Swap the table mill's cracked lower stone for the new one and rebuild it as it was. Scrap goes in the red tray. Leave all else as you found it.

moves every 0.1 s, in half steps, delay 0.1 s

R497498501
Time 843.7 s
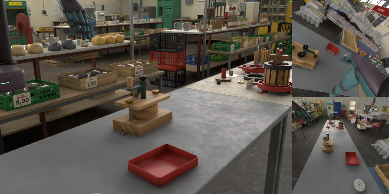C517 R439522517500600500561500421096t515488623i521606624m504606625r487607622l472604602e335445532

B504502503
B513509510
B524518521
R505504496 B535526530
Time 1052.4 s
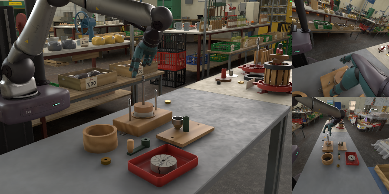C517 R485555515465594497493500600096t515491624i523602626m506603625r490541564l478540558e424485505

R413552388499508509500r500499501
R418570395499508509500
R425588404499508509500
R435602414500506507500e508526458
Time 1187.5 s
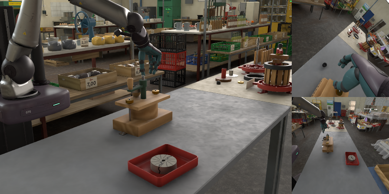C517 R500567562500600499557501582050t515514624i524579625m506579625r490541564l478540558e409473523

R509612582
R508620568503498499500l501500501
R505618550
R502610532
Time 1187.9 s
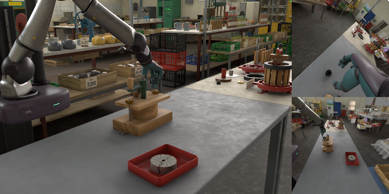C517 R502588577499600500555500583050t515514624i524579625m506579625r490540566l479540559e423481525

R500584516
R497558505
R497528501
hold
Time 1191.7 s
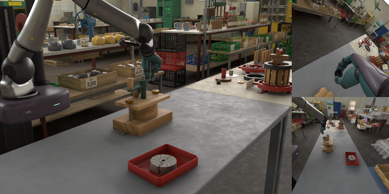C517 R500573568500600500524500597020t515528624i524562625m506564625r490541557l478541552e422481519

R483390395499412502500
R483400388499404502500
R483414380499398502500
R482432378499396502500
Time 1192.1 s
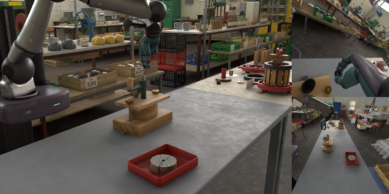C517 R498553550501600500470500595020t515528624i524562625m506564625r490542556l478542551e423482513

R482460389501404503500
R484488406501420503500
R488516437499446502500
R493532465499470502500
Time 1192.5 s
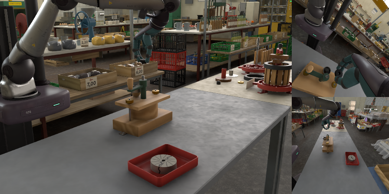C517 R495547532500600500425500566020t515528624i524562625m506564625r490542556l478542551e431489508

R495538488499486502500
R498534496
R497520498
hold
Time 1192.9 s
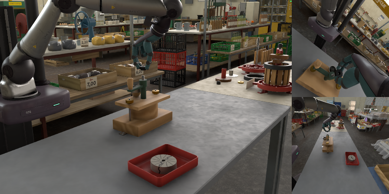C517 R495553529500600500419500559020t515528624i524562625m506564625r490542556l478542551e433491507

hold
R497500501
hold
hold
hold
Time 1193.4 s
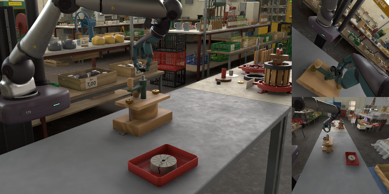C517 R495554529500600500419500559020t515528624i524562625m506564625r490542556l478542551e433492507

R496508500502500501500
R496516500
R497518498503500499500
R497514498
R497510498
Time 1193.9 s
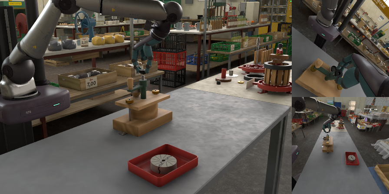C517 R495556529499600501419499559020t515528624i524562625m506564625r490542556l478542551e433492506

R496508500
R497508501
R497508501
R497506501
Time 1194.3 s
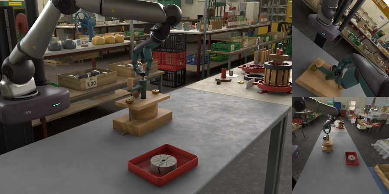C517 R495558529500600501419499559020t515528624i524562625m506564625r490542556l478542551e433492506

hold
hold
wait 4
R496498502
hold
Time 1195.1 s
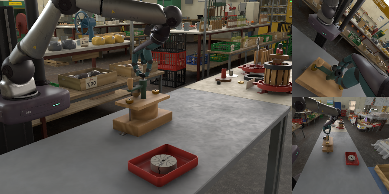C517 R495559529500600501419499559020t515527624i524562625m506564625r490542556l478542551e434493506

hold
R497502501500490500500t502526491i498489496m499486494r500501500
R497506501500482500500t503529489i498487495m499485493
R497508501500482500500m499484493
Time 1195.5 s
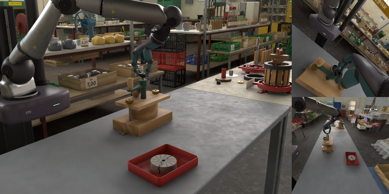C517 R494560529500600501417499556020t516527624i524562625m506563625r490542556l478542551e434493506

R497508501t502529489
R497506501
R497504501500504500500t500529489
R496502502500524500500
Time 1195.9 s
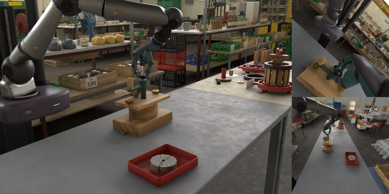C517 R495561529499600501414499551019t517528624i524562625m505563625r490543556l478542551e435494506

R496502502500552500500e477480491
R496502502500590500500
R498502503501620498500
R498502503503638499500
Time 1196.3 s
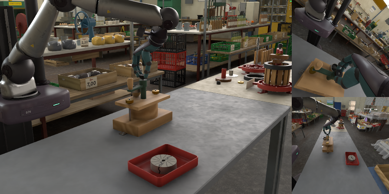C517 R494561529500600500438500578019t517528624i524561625m505563625r490543556l478542551e431490505

R498502503503646499500
R498502503502648501500e389428541
R498502503500648500500
R499502502501648498500
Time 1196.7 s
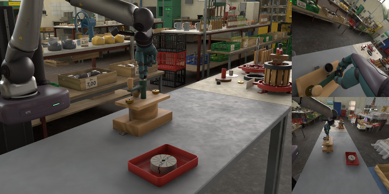C517 R494561529500600500520499598019t516527624i524561625m505562625r490543556l478542551e413478506

R500502500501644498500
R500502500501624498500
R498502499501600498500
R498502499501584498500
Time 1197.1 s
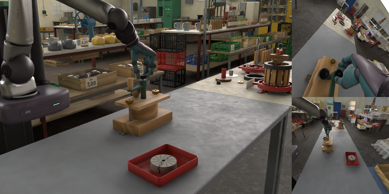C517 R495561529501600500585500553019t515527624i524560624m505563625r490543556l478542551e396470519

R497502498501578498500
R497502498500574500500
R498502499500568500500
R498502499500566500500
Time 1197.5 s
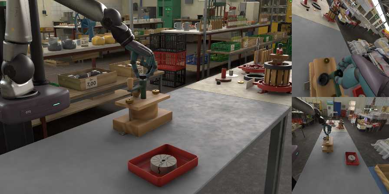C517 R495561529501600500600500509019t514528624i524561625m505563625r490543556l478542551e390468526

R497502498498566499500e499502537
R496502500498570499500
R497502498498578499500
R497502498498584499500
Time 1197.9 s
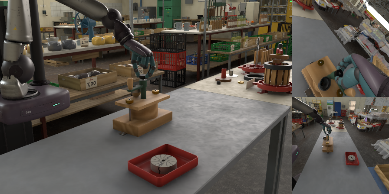C517 R495561529500600499595499469019t513528624i524561625m505564625r490543556l478542551e389468531

R498502496498594499500
R498502496498612499500
R496502495500630500500
R495502497499642502500
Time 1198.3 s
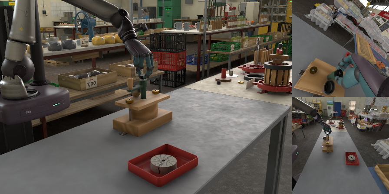C517 R495561529500600499561499421019t514528624i524561625m505564625r490543556l478542551e395470538

R495502497499648502500
R494502499499648502500
R494502499499648502500
R493502500499648502500
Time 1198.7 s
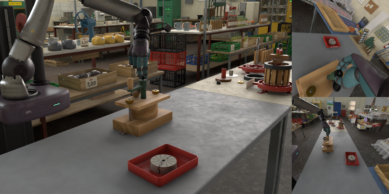C517 R495561528500600499477499403019t514528624i524561625m505564625r490543556l478542551e413478550

R493502500499640502500
R492502502501616503500
R493502503501584503500
R493502503502548501500
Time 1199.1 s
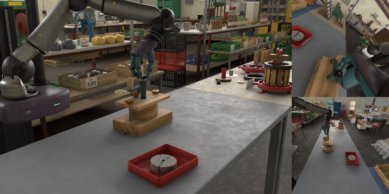C517 R495561528499600500415499448019t515528624i524561625m505563625r490543556l478542551e430490552

R496502502502522501500
hold
R496502502
hold
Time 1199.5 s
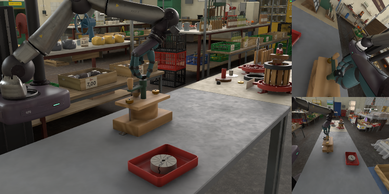C517 R495561528498600500408499461019t516528624i524561625m505563625r490543556l478542551e434493550

R496502502500500500500t501519494i498491497m500489495
R495500504t500505499i499498499m500497499
R495500504500492500500t500499500i500502500m500501500
R496500502500470500500t500497500i500503500m500504500
R496500502500440500500t499494500i500506500m500507500r500500501l500500501
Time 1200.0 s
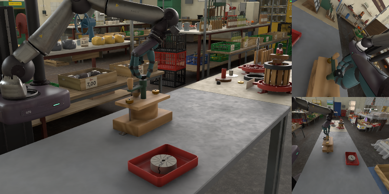C517 R495561528498600500409499459023t517526624i524564625m505565625r490543556l478542551e434493551

R497498501500404500500t498492500i500510500m501510500r500499502l501498503
R496498500500376500500t499495500i500509500m501506500r500498506l501497504
R496496500500360500500t499499500i500505500r500499504l501498505
R496496500499354497500t500501500i500501500l500499504
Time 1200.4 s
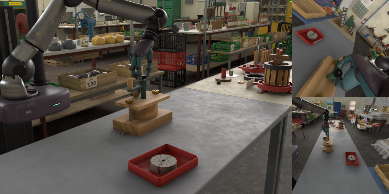C517 R495562529498600500447499415040t515519624i524574625m506574625r490541560l479539555e425486553

R498496499499354497500r500500502l500500503
R497498501499354497500r500500502
R497498501498354499500r500500502l501500502
R496498502498360499500r500500502
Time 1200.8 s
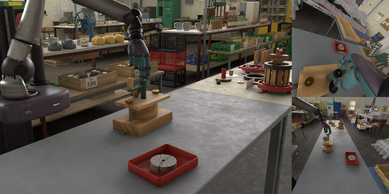C517 R495561529499600500533500406039t515520624i524574625m506574625r490541563l478539558e405474546

R496498502499378497500r500500502
R497498501501398498500
R498498499501410498500r500499501
R499496497501420498500r500499501
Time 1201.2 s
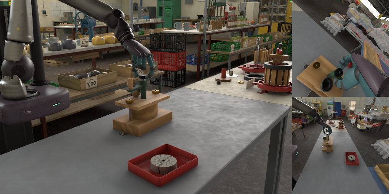C517 R494562529499600499587500451039t515520624i524574625m506574625r490541565l479539559e392469535

R498496496501426498500
R498496496501430498500e495498462
R498498496501432498500
R498498496501430498500
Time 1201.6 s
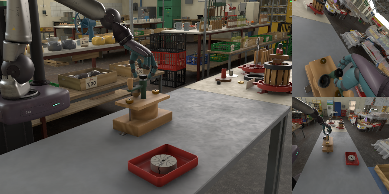C517 R494561529500600500600500494039t515520624i524574625m506574625r490540566l479539559e389468529

R498498499500428500500e519504456
R500496500501424498500
R500496500501422498500
R498496499501408498500
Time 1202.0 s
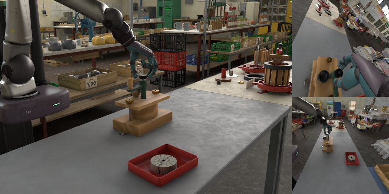C517 R495561529500600500593501538039t515520624i524574625m506574625r490540566l479539559e391468522

R497498501501386498500
R498498499501366498500
R499498497501356498500
R498500496500354500500
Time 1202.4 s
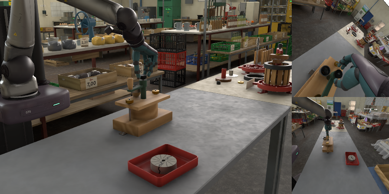C517 R495561529501600500546500589039t515520624i524574625m506574625r490540566l479539559e402473510

R495500497499354502500
R497500498499354502500e617580479
R497500498499354502500
R497502498497370501500
